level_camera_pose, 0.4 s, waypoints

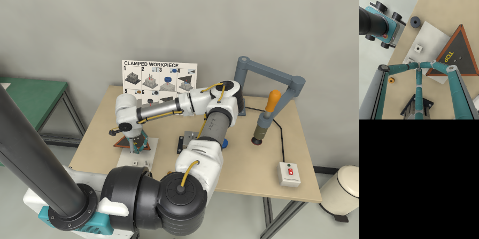R -204 905 605, 0 100 0, 13 0 99, 5, tips 0 -9 200, 8 4 200, -8 4 200. Base. Camera 1016, -1 75 66, 100 1 0
R449726401500600500513500599005t500500500i500500500m500500500 B500500500

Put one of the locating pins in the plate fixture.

R483722416500600500513500599000t500503500i496498498m504498498
